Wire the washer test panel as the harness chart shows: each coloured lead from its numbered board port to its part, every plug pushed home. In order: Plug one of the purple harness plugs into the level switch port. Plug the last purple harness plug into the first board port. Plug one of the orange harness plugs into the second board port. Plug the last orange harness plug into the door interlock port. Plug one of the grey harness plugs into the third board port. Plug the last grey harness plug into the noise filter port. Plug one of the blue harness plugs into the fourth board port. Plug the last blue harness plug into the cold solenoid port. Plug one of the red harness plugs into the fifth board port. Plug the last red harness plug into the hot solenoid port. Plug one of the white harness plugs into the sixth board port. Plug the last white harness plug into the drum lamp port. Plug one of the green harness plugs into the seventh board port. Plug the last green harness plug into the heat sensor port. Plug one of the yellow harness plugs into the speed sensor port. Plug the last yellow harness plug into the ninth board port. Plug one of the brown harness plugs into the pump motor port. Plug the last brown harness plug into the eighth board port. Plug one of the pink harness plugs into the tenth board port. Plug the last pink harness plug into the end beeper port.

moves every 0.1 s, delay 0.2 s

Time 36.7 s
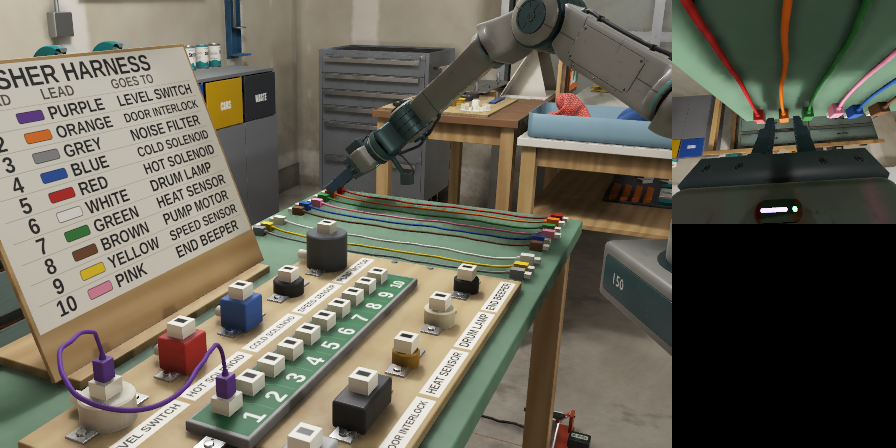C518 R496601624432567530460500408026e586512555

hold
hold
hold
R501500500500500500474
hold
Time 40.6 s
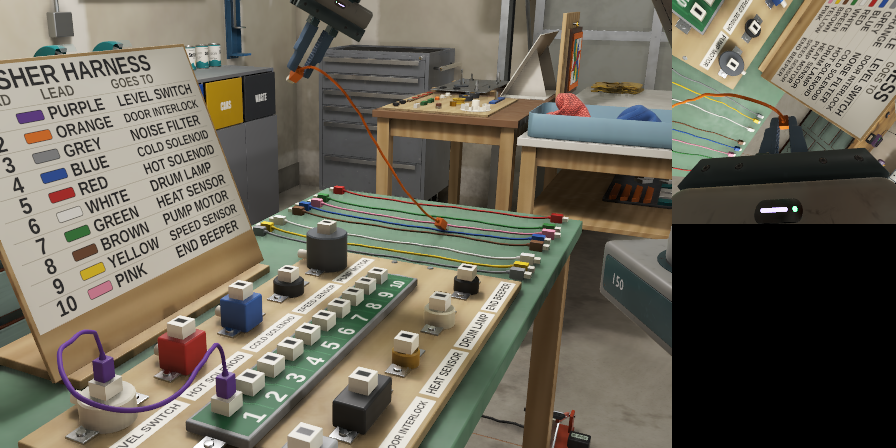C518 R484529524452588496416453471013e589465487

R489497442484510494500
R488496442484510494500
R489496441484509495500
R489496442485509495500
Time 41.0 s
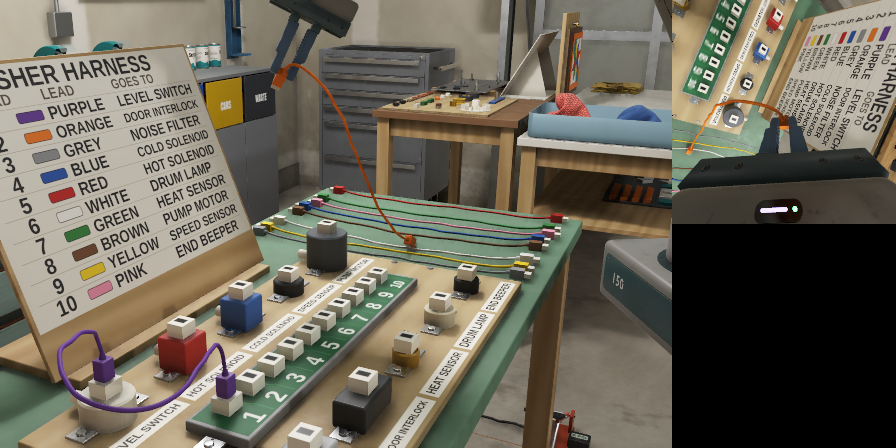C518 R479527496459589480410457497013e585466479

R489498442485509494500
R490501444485509494500
R492508447486508495500
R495515450487507496500
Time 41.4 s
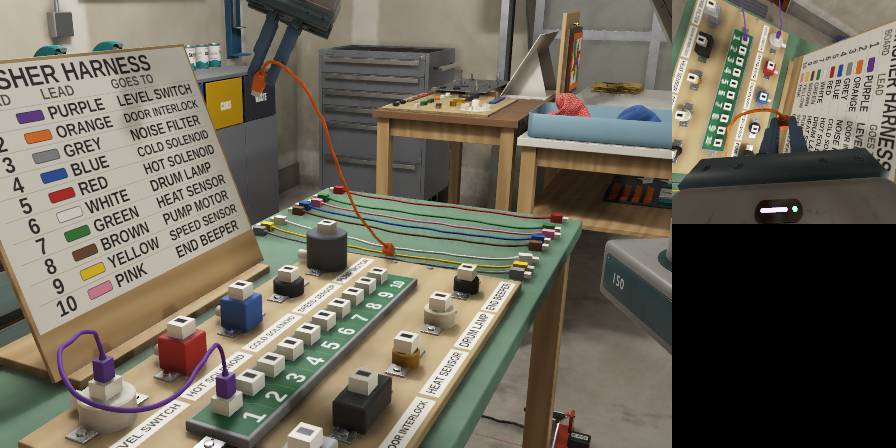C518 R474526472463586466407467518013e582468474

R497523453489506496500
R499529456490505496500
R501536458490504496500
R503540461491504496500
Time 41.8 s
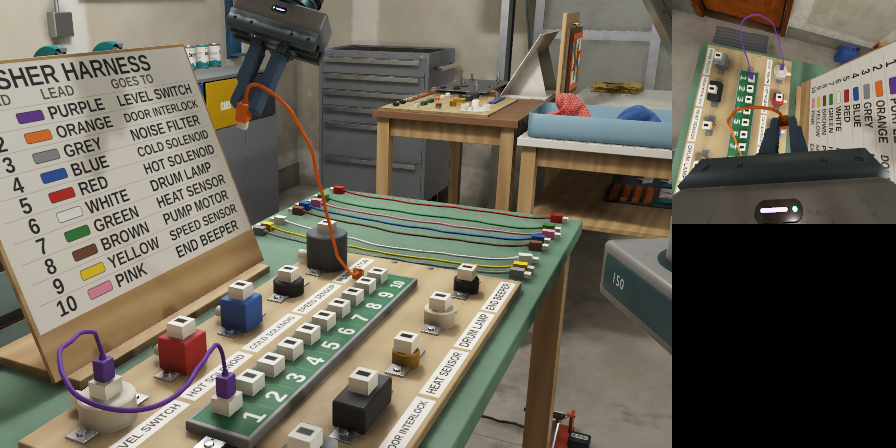C518 R473536451465582455408477531013e579470469

R503542462492504496500e489510488
R503543461492503496500e487512487
R503542461492503496500
R503542463492503496500
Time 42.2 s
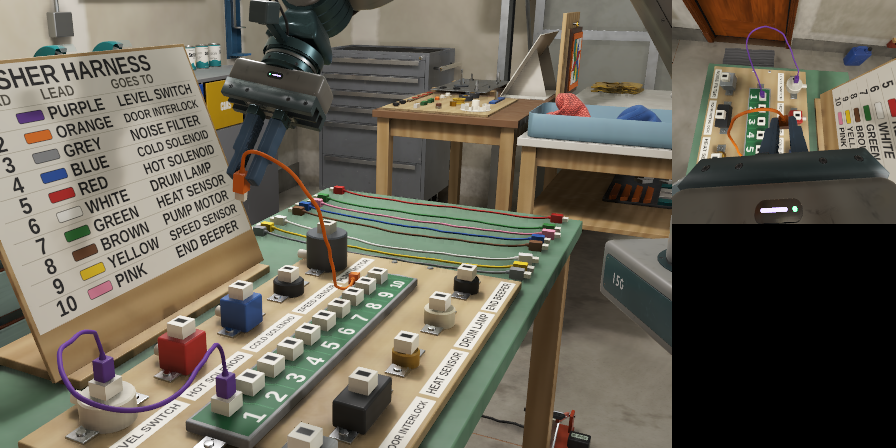C518 R474553434467578447409487538013e575474465

R503541467492503497500
R503540471493503498500
R502536477495502498500
R502531482496501498500
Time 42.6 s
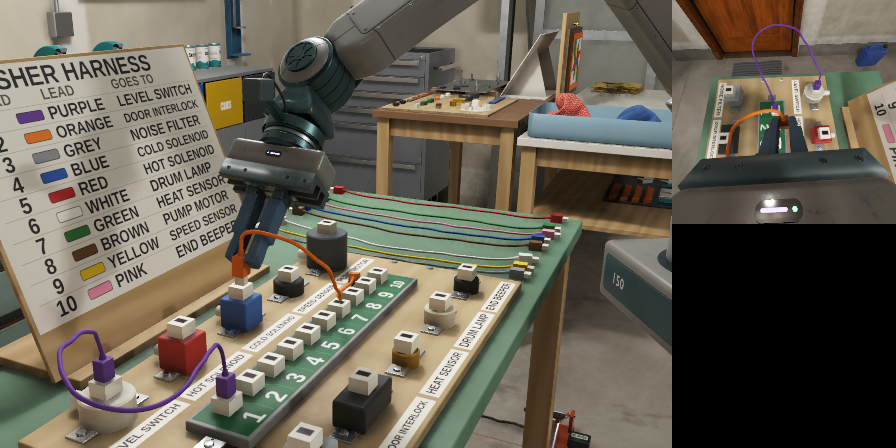C518 R475571420468573440410496543013e568481462

R501525489497501499500
R501519495
R500512499
R500507499
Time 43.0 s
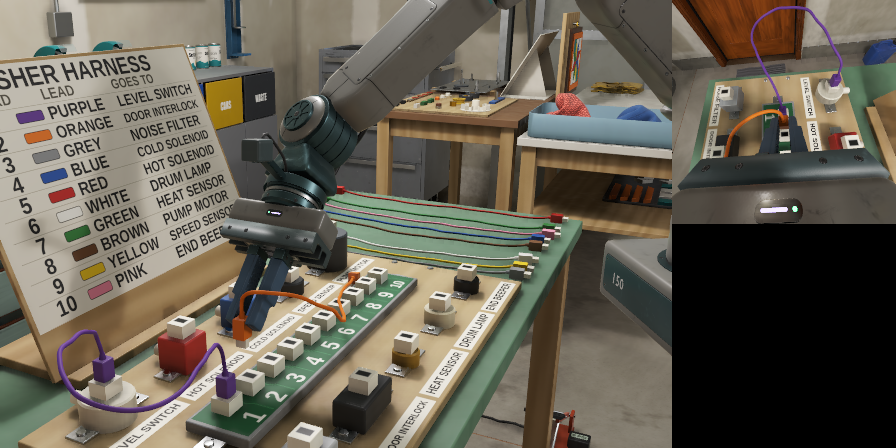C518 R475582414469571437410500544013e563486461

R500503500
hold
hold
hold
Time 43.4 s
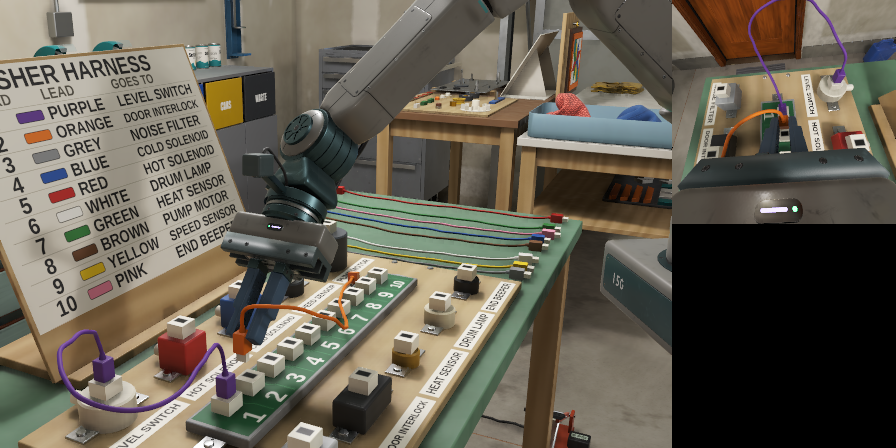C518 R475584414469571437410500544013e562487461

R502504502500500499500
R503507504
R503510504
R503509504
R502508502
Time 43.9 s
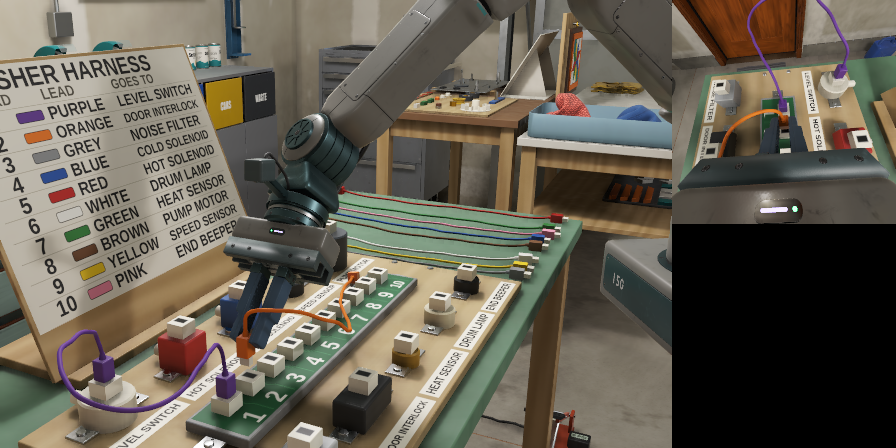C518 R476587415469572437410500544013e561488462

R500507500
R499507499501500499500
R499506499
hold
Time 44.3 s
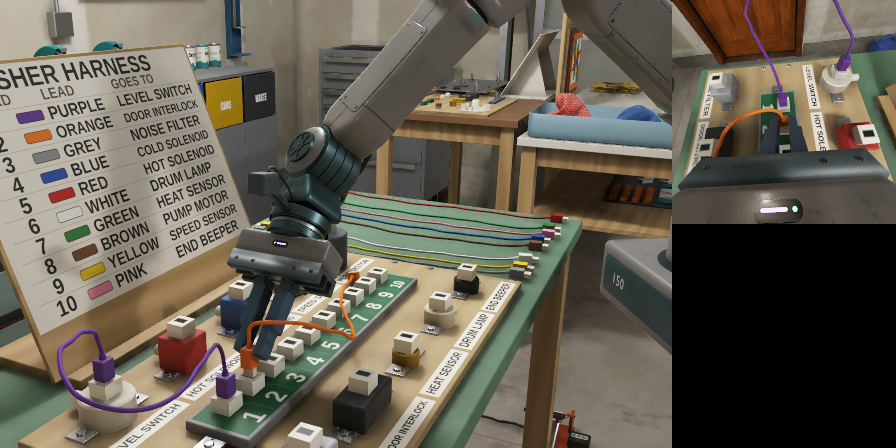C518 R477590416469572438410501544013e560489462

hold
hold
R499507499
R499510498501500500500
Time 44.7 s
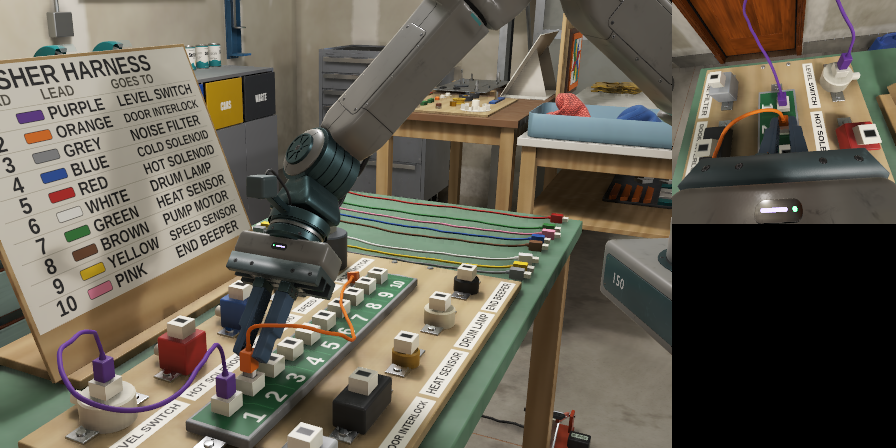C518 R477590416470572438410501545013e559490462

R499512497
R498514497
R498512497501500499500
hold
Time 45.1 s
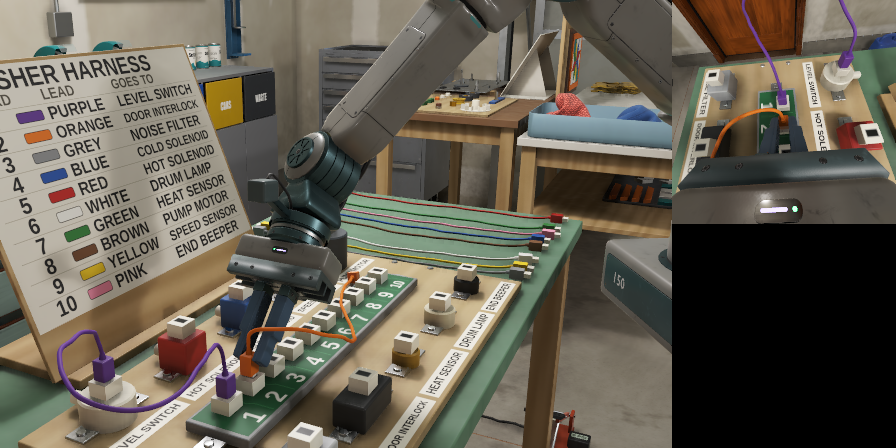C518 R476592415469572438410500544013e558491462

hold
R499510498498500500500
R499510499496500502500
R499512498
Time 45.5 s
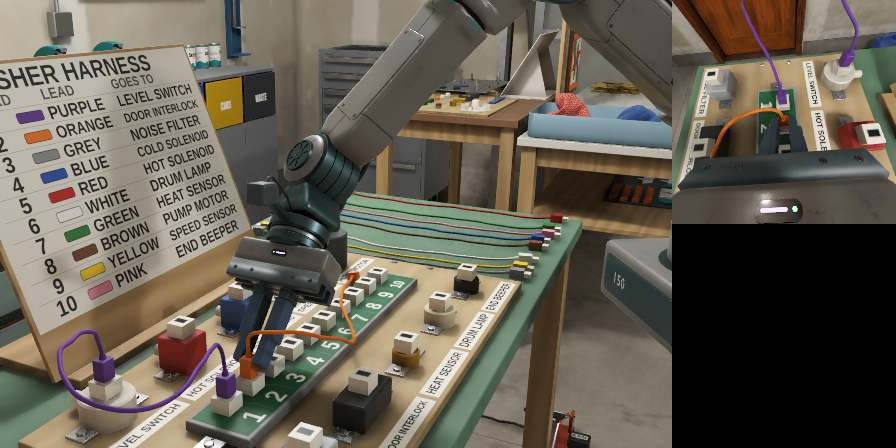C518 R476592415469571437410500544013e558491462

R499515498501500499500
R499516496506500496500
R498516496510500494500
R498515496507501496500
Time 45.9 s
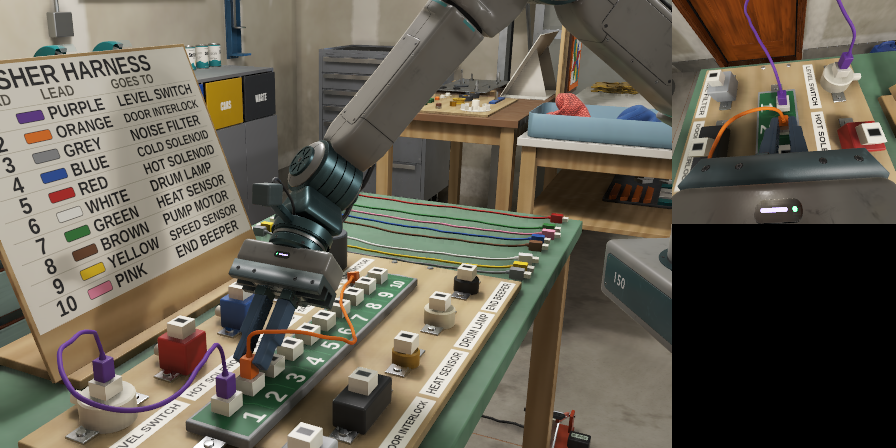C518 R476592415469570436410500544013e558491463

R499515497501501499500
R499515498499500500500
hold
hold
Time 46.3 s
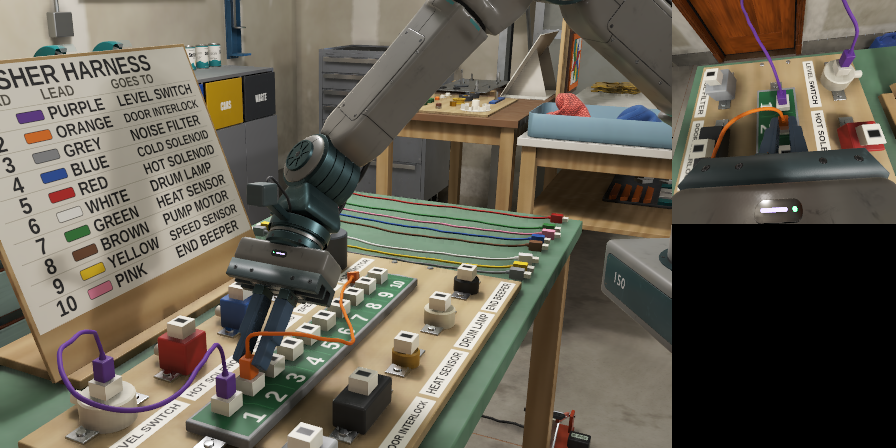C518 R476592415469571437410500544013e558491462

R499508498
R500502499501501499500
R500499500
R500497500
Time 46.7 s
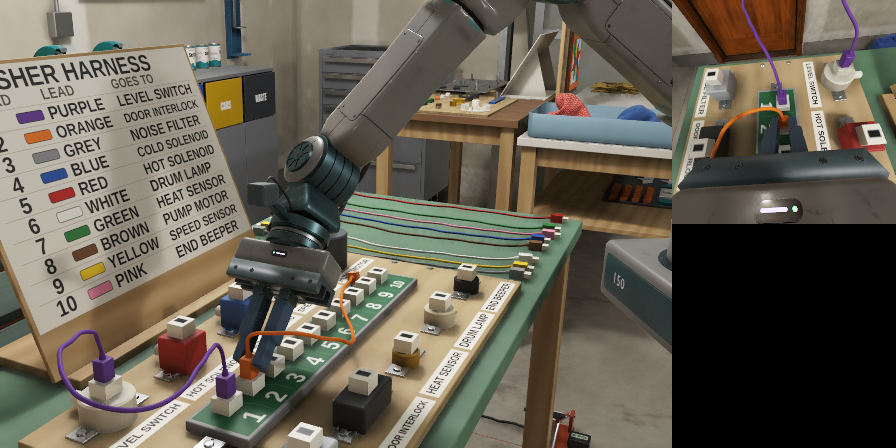C518 R476592415469572438410500544013e559491462

hold
hold
R500502499
R499506498
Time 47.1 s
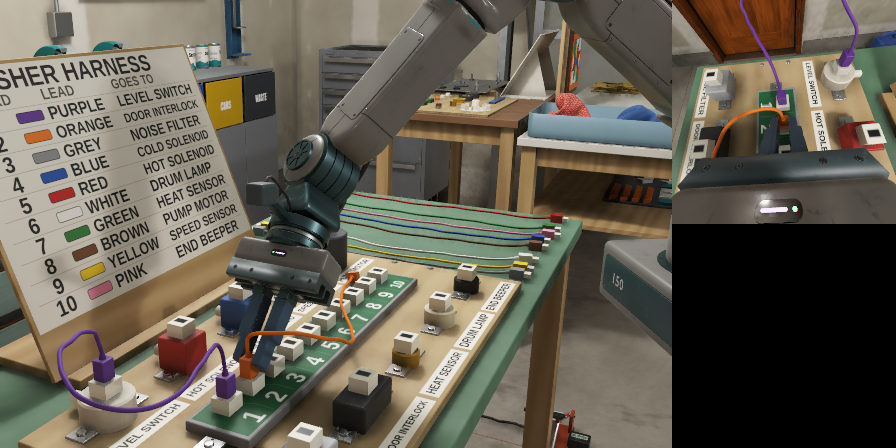C518 R476592415469573438411500545013e559490462

R499507498
R499506498500500499500
R500504499
R500502500
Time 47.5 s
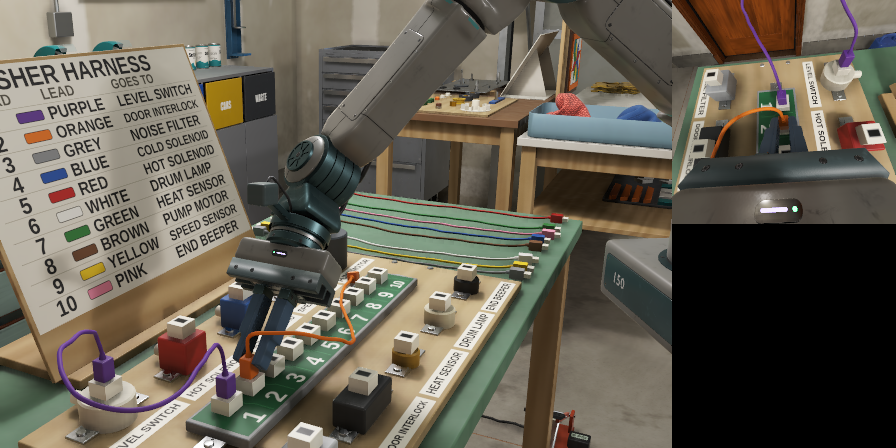C518 R476592415469572438411500545013e558491462

R500501500500500500500
R500501500500500500513
hold
hold
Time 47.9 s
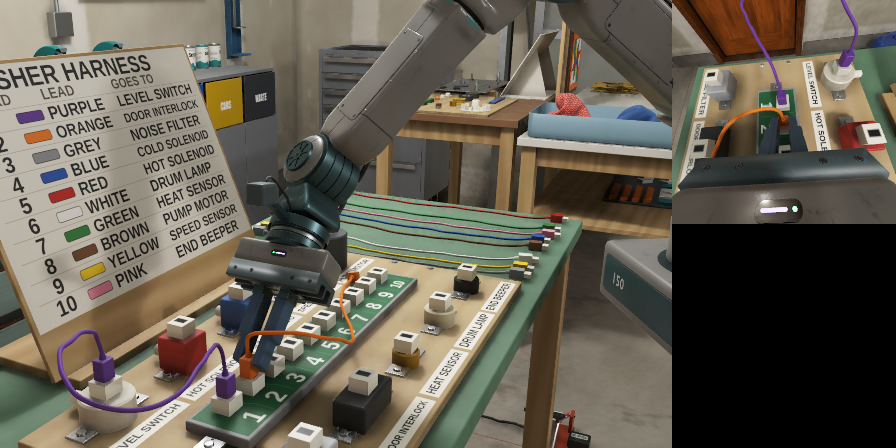C518 R476592415469572438411500545026e559491462

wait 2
R501498501
R502495503
R503489506
R504484509
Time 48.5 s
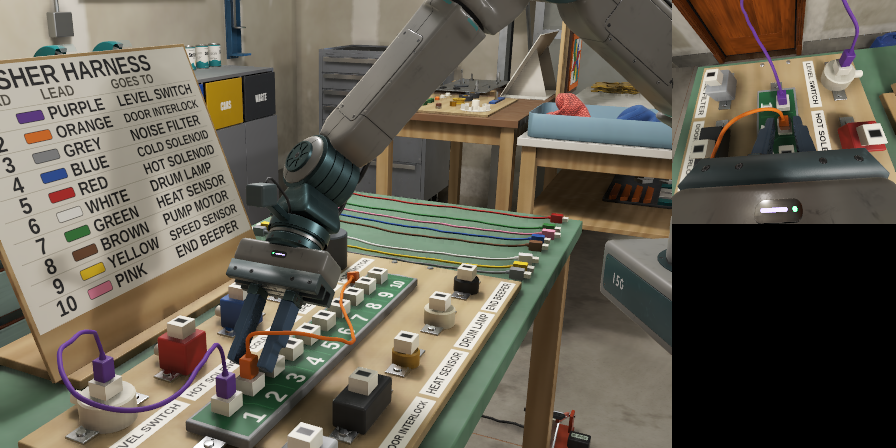C518 R477592415469572438411501545026e559490462

R506478513
R508473516501499500500
R509467519503499499500
R510463521505499498500
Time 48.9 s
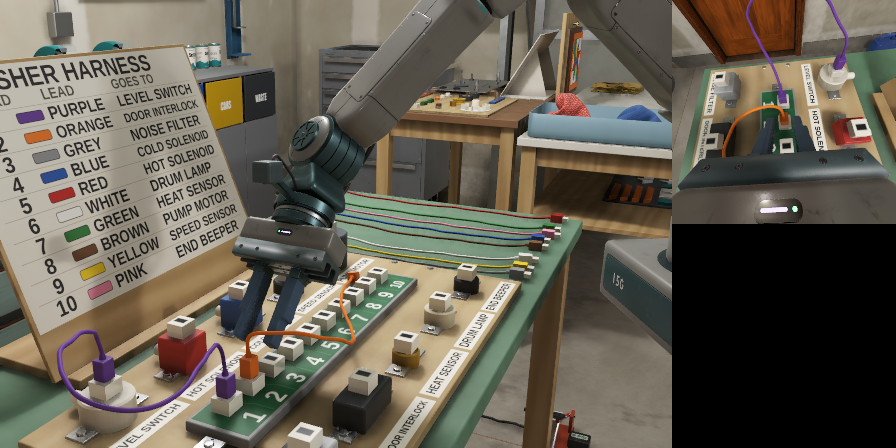C518 R479584420469572438411500545026e564484465

R510461523508498497500e525480495
R510462525511497496500
R510467527514496495500
R511473531516496494500
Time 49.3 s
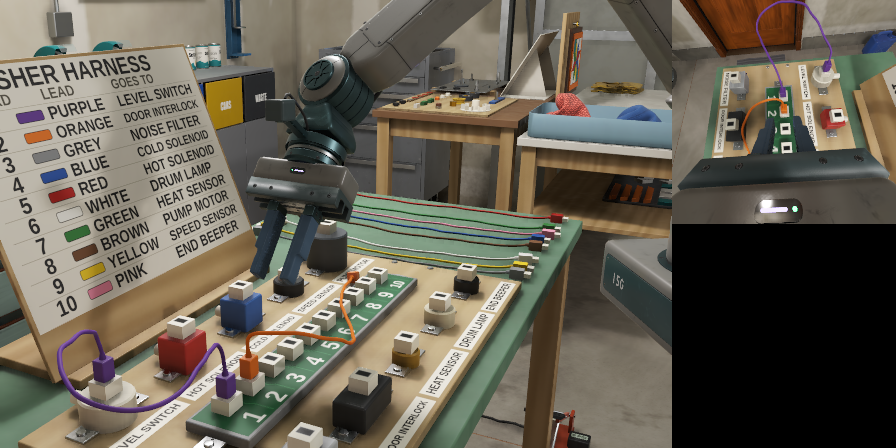C518 R483568429473578444410499543026e574475464

R511482534517497493500
R512492535518497493500
R513504537518496493500
R514513539518495494500
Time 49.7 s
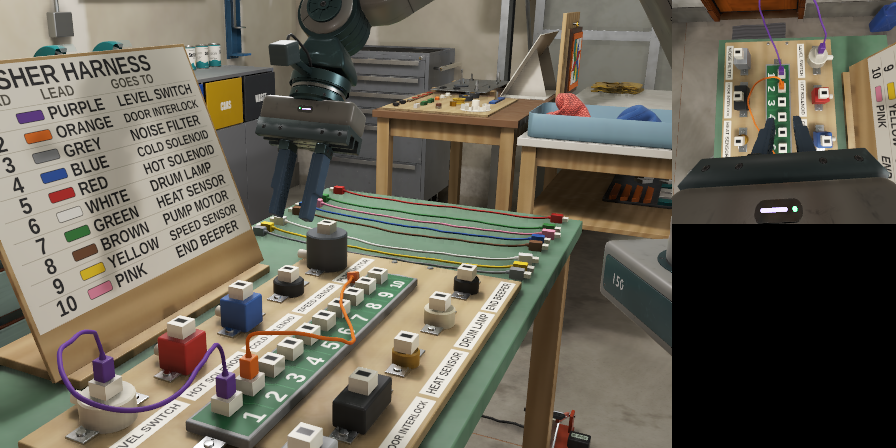C518 R488558443482591463408497538026e580472462

R515520541518496494500
R515524541518496493500
R514525542518496493500
R514526542518496494500
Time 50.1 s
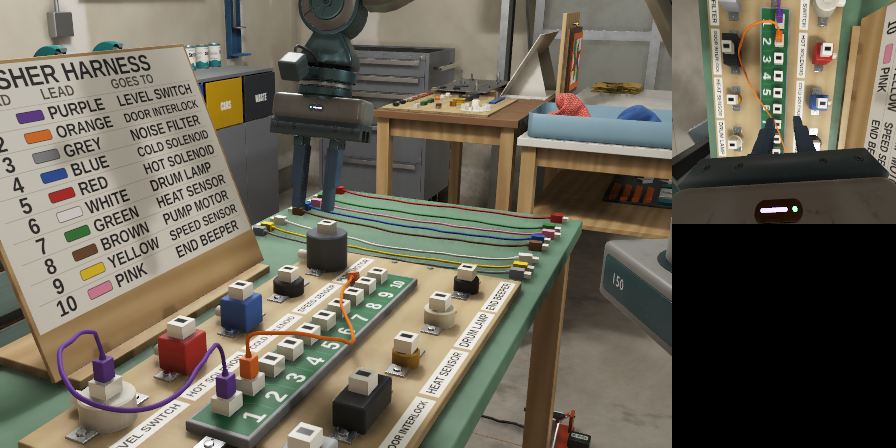C518 R493564460492599487405496532026e579473459

R515525542518496494500
R515524541518496494500
R513522539517497494500
R512519534515497495500
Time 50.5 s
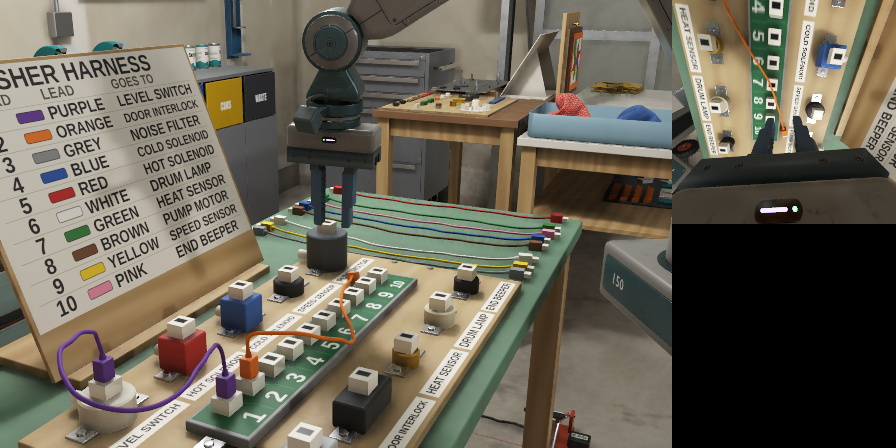C518 R500574477501599513403498526026e575477455

R510515528512497496500
R508512522509498497500
R505508515506499498500
R503505509504500498500
